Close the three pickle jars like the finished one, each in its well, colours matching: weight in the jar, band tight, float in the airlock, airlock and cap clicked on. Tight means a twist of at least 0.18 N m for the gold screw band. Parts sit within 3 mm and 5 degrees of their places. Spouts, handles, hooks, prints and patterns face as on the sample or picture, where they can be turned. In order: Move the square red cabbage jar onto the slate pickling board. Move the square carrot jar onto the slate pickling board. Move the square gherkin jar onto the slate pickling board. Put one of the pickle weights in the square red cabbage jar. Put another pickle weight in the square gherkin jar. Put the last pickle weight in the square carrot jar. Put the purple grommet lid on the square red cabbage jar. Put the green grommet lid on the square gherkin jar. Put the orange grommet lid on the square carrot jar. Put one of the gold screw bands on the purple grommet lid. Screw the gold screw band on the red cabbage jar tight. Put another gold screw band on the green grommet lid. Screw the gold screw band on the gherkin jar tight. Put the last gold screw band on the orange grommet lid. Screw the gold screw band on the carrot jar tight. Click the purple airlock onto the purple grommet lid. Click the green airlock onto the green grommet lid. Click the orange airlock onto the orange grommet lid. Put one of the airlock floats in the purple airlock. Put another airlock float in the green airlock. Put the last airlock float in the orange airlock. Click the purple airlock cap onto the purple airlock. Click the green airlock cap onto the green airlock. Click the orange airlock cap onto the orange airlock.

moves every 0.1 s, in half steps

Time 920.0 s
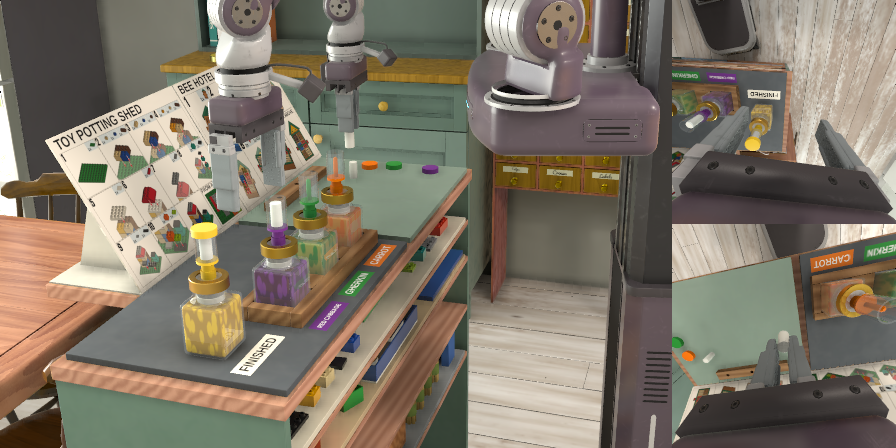C521 R500613680500600501464501407017e531495674 L470595533500600500453500412094e518490552

R476450404
R474452402
R474460400
R473468397
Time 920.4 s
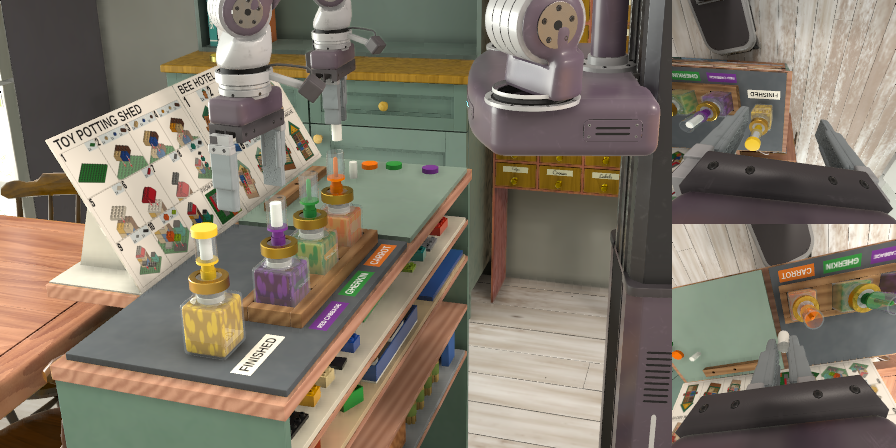C521 R494605662500600501464501407017e534490662 L470595532500600500453500412094e518490552

R473480397
R473490395
R473496393500500500500
R473498395
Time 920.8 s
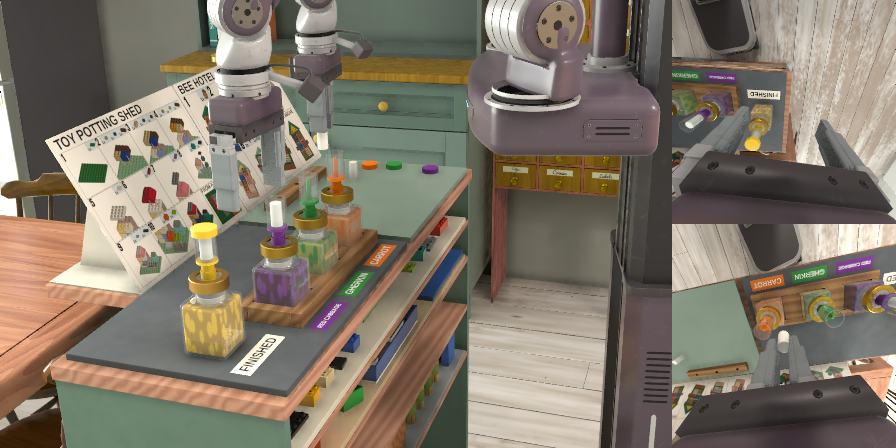C521 R488602638500600501464501407017e532492651 L470595532500600500453500412094e518490552

R471502397
R474508404
R483518430
R491524459
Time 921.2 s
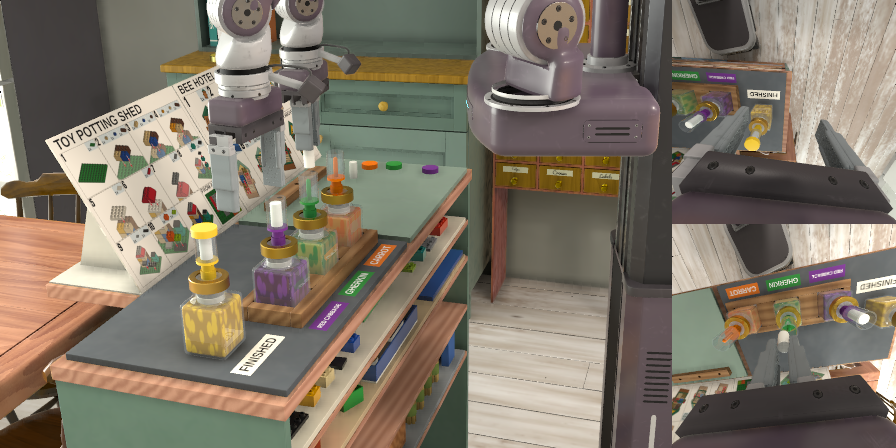C521 R483605620500600501464501407017e528498641 L470596532500600500453500412094e518490552

R496516482
hold
hold
hold
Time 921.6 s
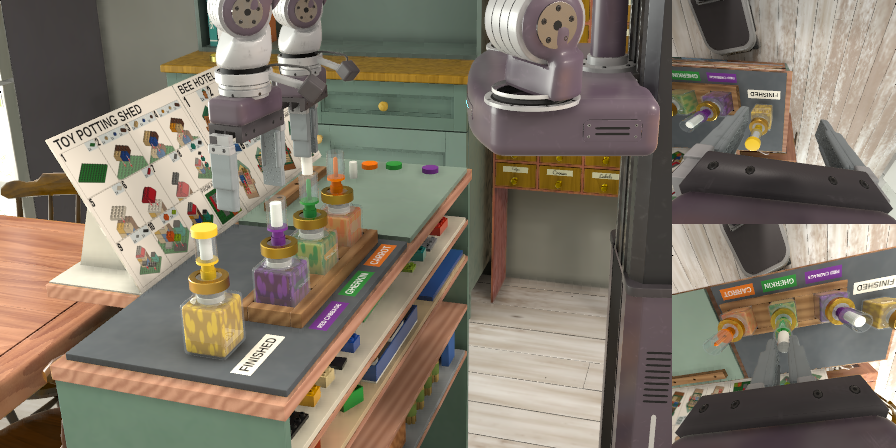C521 R482606619500600500464500407017e527499639 L470595532500600500453500412094e518490552

hold
hold
hold
R502500504
hold
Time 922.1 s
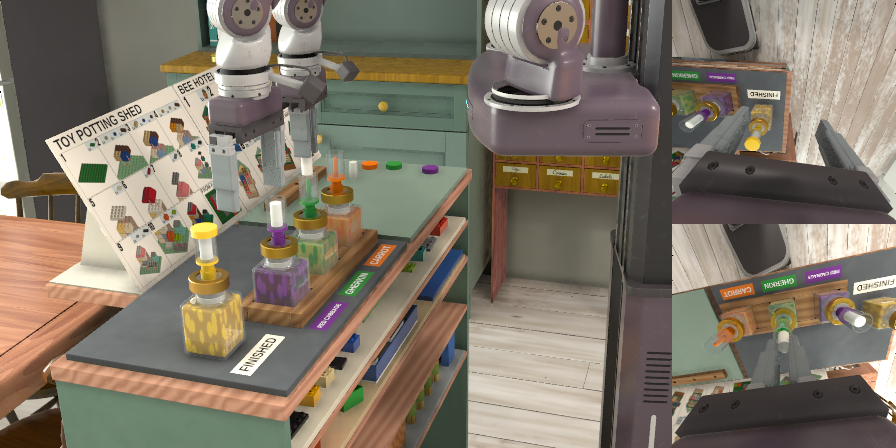C521 R482607619500600500464500407017e527500639 L470596532500600500453500412094e518490552

hold
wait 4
R502506504
R502516504
R502522504
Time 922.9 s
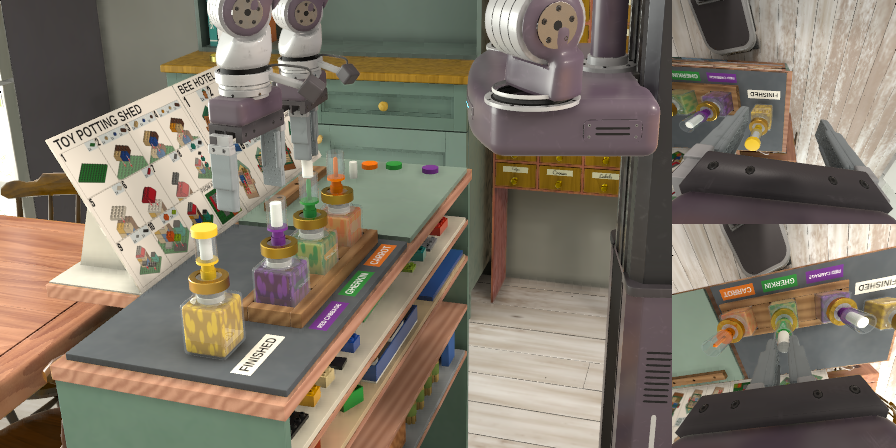C521 R482608619500600501464501407017e526501639 L470595532500600500453500412094e518490552

R502524502
R502524502
R504522501
R502512502
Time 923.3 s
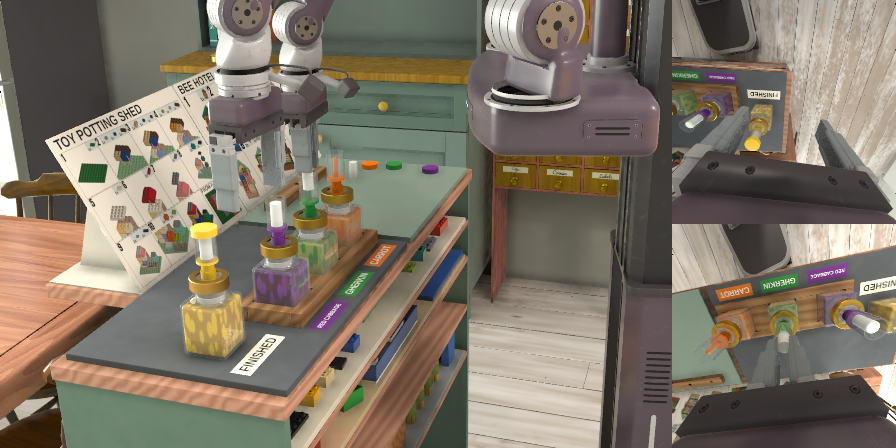C521 R482614619500600501464501407017e524504638 L470596532500600500453500412094e518490552

hold
hold
hold
R504498501500500500514
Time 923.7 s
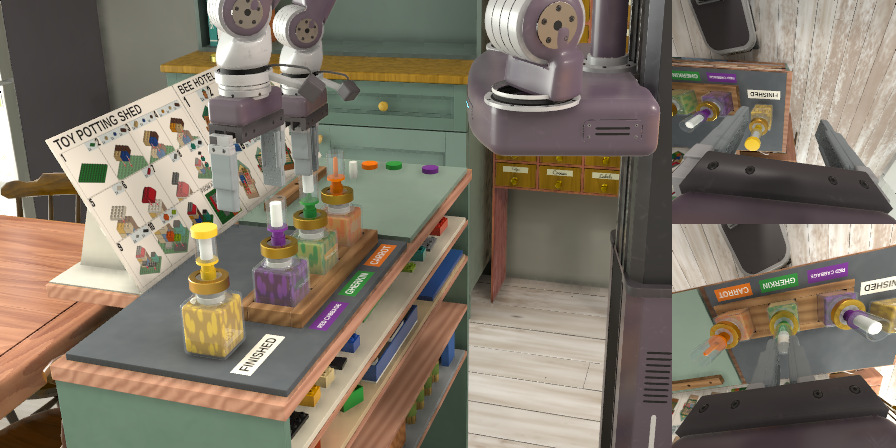C521 R482614619500600500464500407022e524504638 L470595532500600500453500412094e518490552

hold
hold
hold
R502492502
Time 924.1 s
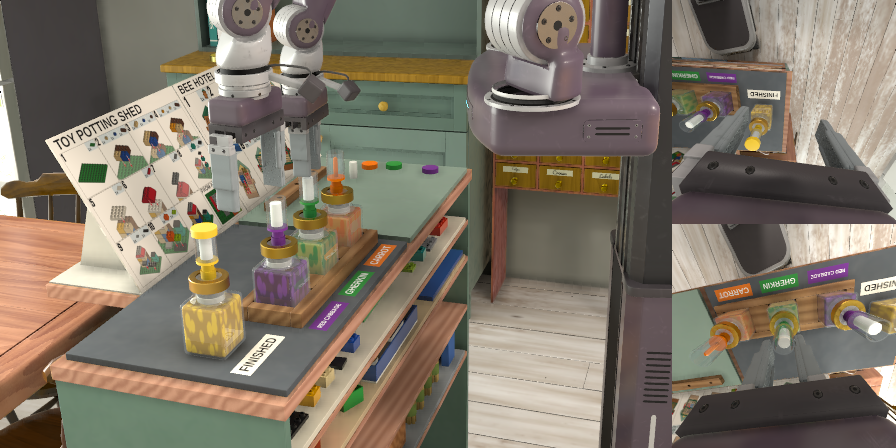C521 R482614619500600501464501407031e524504638 L470596532500600500453500412094e518490552

R502478502
R505468524498500500505
R510470561
R514482593
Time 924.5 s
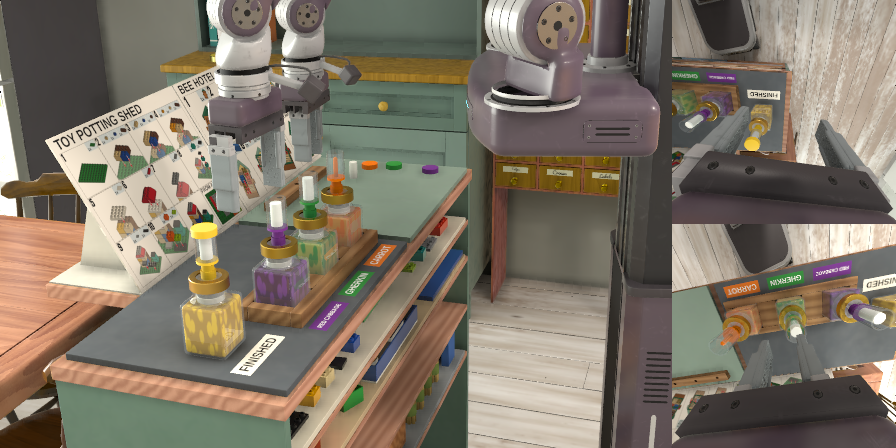C521 R483609627500600500464499407036e526500642 L470596532500600500453500412094e518490552

R517494609
R518504615
R518506615
R518510615
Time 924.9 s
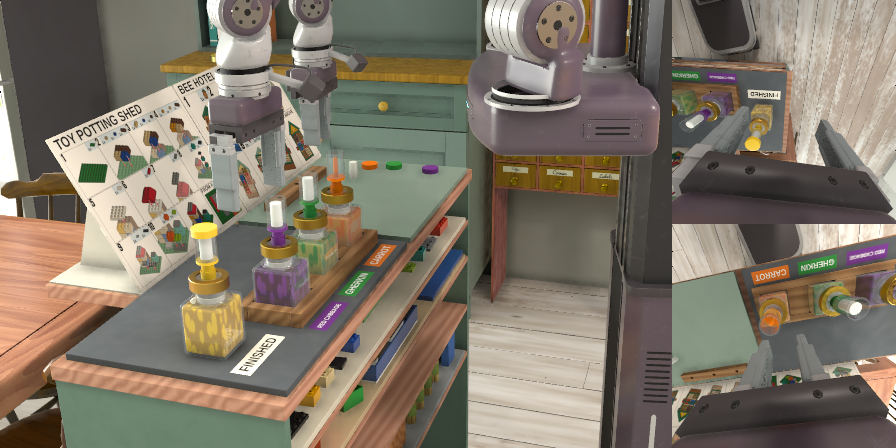C521 R487610650500600499464499407036e527496654 L470596532500600500453500412094e518490552

R518514611
R518522613
R518528613
R518534611
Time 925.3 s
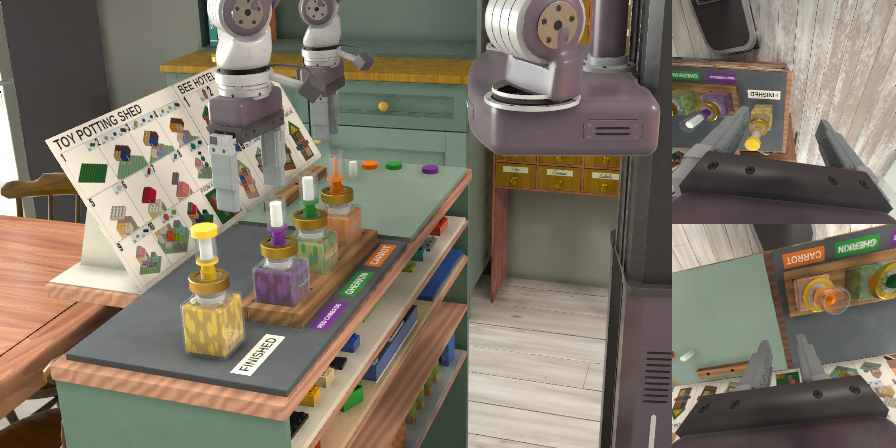C521 R490615673500600499464499407036e526497667 L470595532500600500453500412094e518490552

R517536609
R515538607
R515538607
R517540607
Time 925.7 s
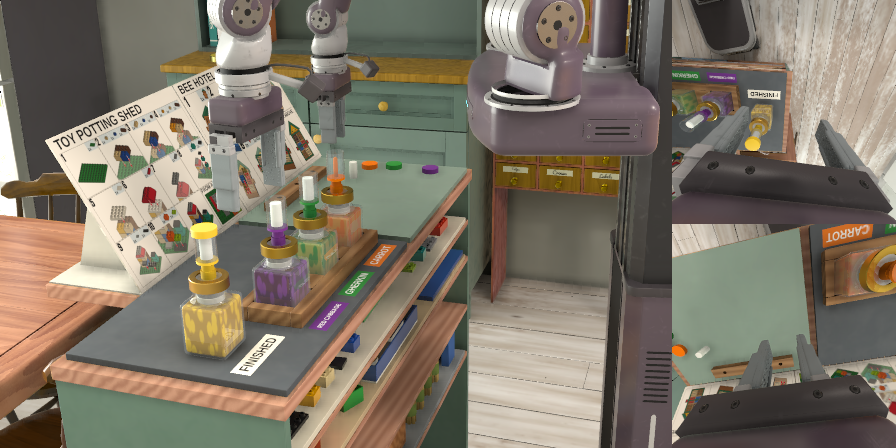C521 R493623695500600499464499407036e524503682 L470595533500600500453500412094e518490552

R517540607
R517540609
R515538607
R515538609
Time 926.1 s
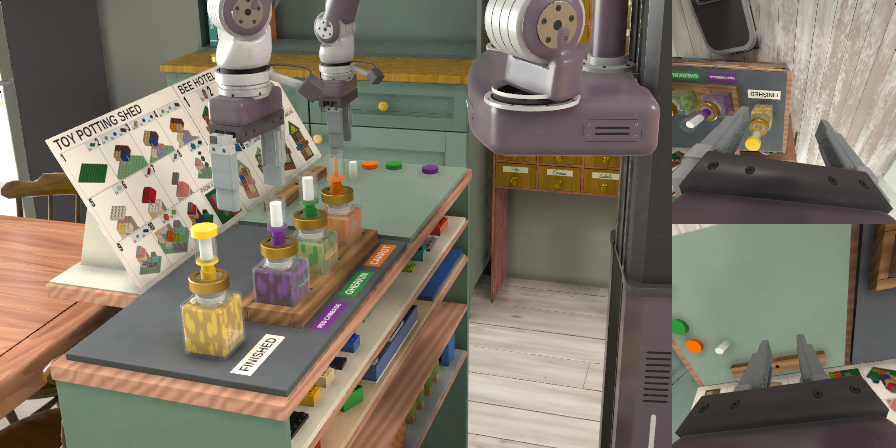C521 R496631716500600499464499407036e524512697 L470595533500600500453500412094e518490552

R515538607
R517540607
R517540607
R517538605
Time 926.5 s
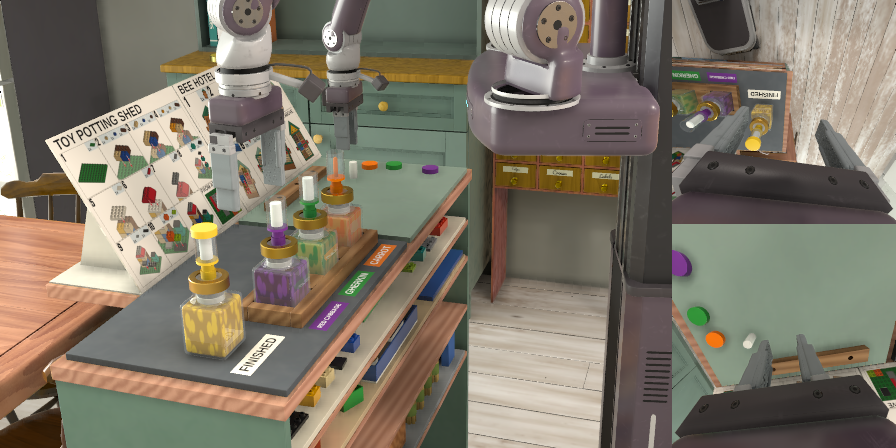C521 R499639738500600499464499407036e527522710 L470595533500600500453500412094e518490552

R515538603
R513540587
R509538559
R506528533
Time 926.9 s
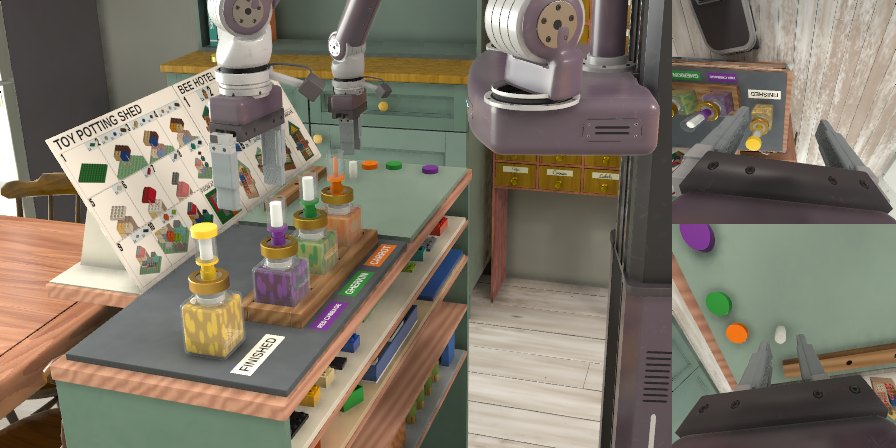C521 R502646753500600499464500407036e530535720 L470595533500600500453500412094e518490552

R504514514
R502502502500500502500
hold
hold
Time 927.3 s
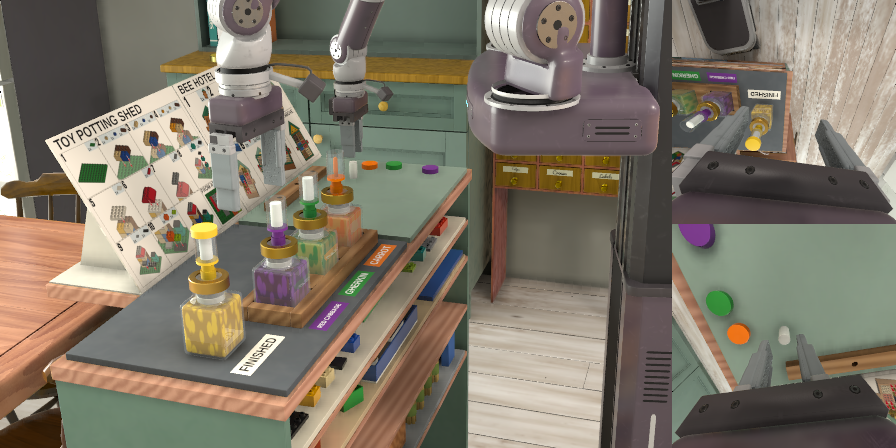C521 R502648755500600499464499407036e530537721 L470595533500600500453500412094e518490552

hold
hold
hold
R500498498
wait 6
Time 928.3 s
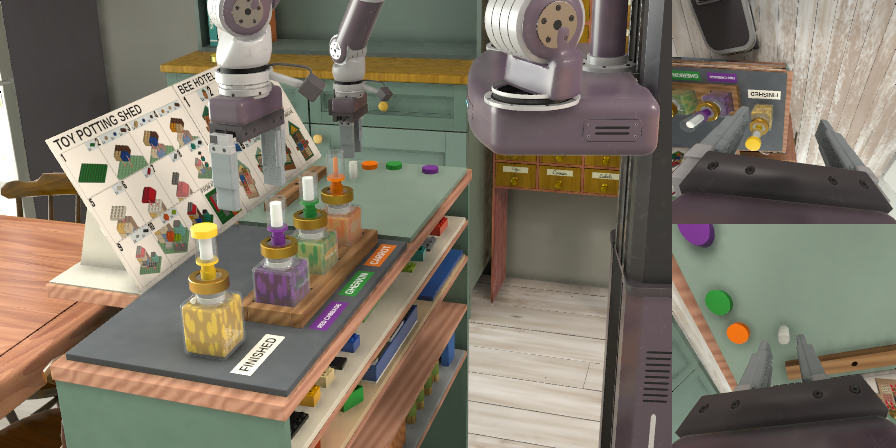C521 R502648755500600500464499407036e530537721 L470595533500600500453500412094e518490552

R504516498
R504532498
R504528498
R502512500
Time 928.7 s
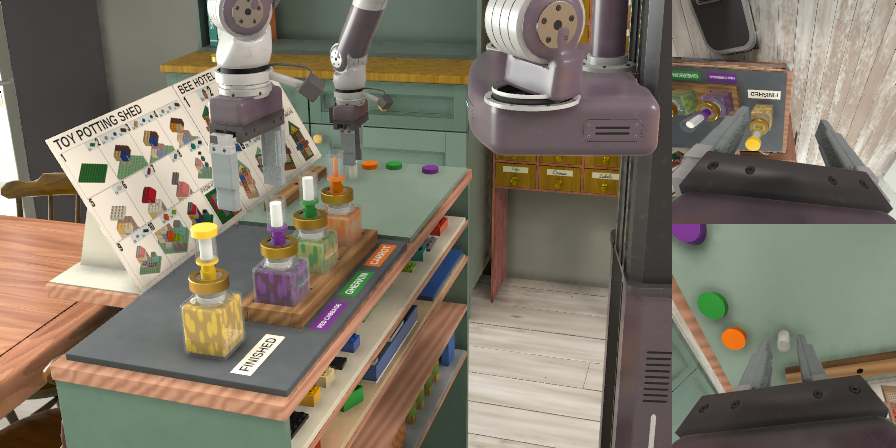C521 R502653755500600499464499407036e530541722 L470595533500600500453500412094e518490552

R502502500502500500500
hold
hold
R502498498500500500475
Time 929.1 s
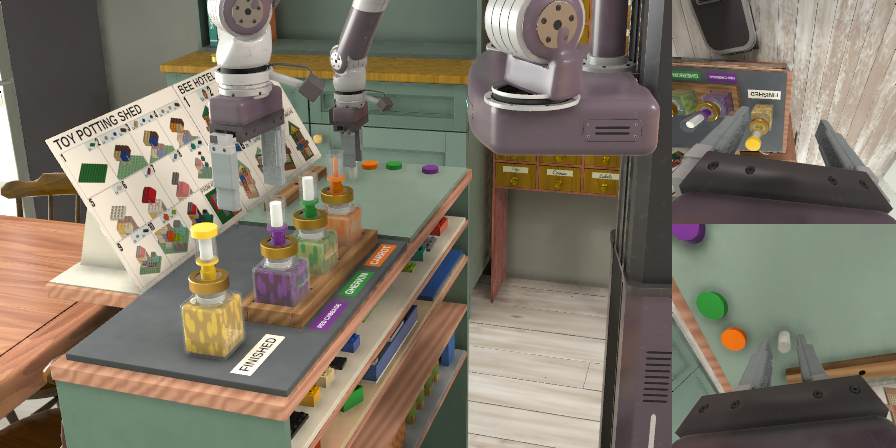C521 R502654755500600500464500407036e530542722 L470595533500600500453500412094e518490552

hold
hold
hold
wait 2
R502484498
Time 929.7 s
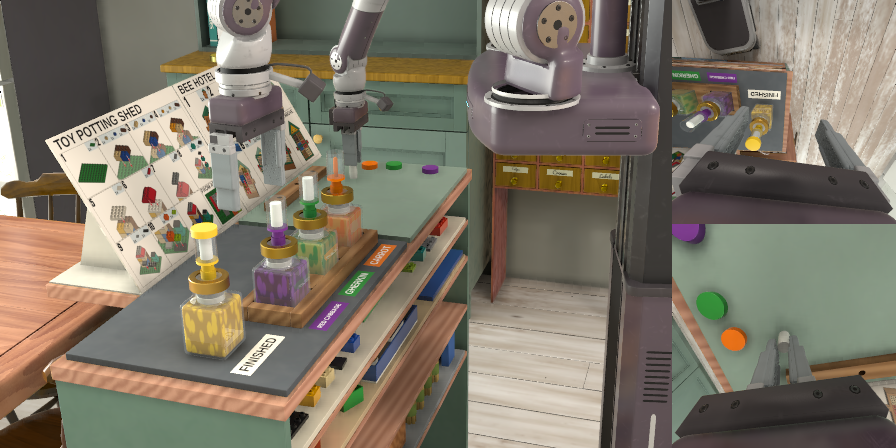C521 R502654755500600500464500407017e529542721 L470595533500600500453500412094e518490552

R501466494
R498448468
R496440436
R497440410
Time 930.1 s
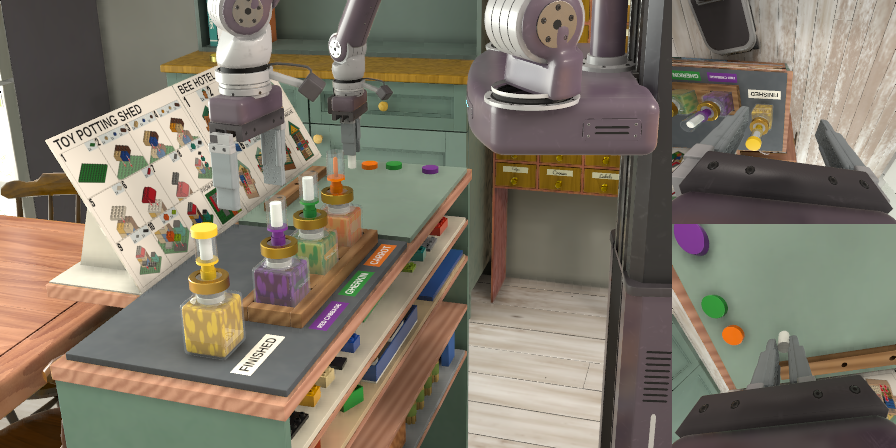C521 R501645749500600501464501407017e529531717 L470595533500600500453500412094e518490552

R496446400
R495450396
R495450396
R495450396
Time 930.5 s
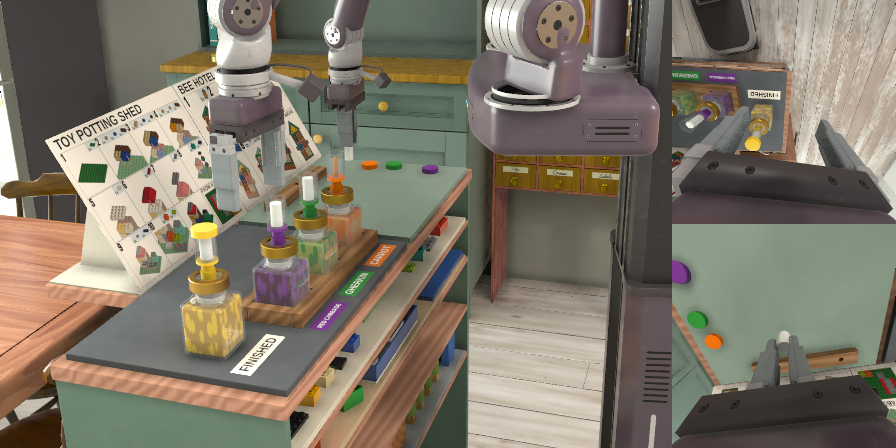C521 R500635731500600501464501407017e527517705 L470595533500600500453500412094e518490552

R495452396
R495454398
R495452396
R495452398
